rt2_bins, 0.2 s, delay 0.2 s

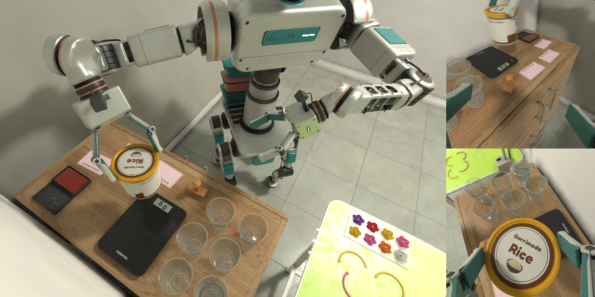R 546 -564 243, 49 28 -83, 51 -86 1, 117. L 503 -233 192, -6 -87 -50, -96 18 -20, 144. Camera 942 -460 752, -60 18 -78, 24 97 4

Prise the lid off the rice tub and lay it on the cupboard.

0 127 166 128 128 128 146 55 135 97 126 114 141 147 0
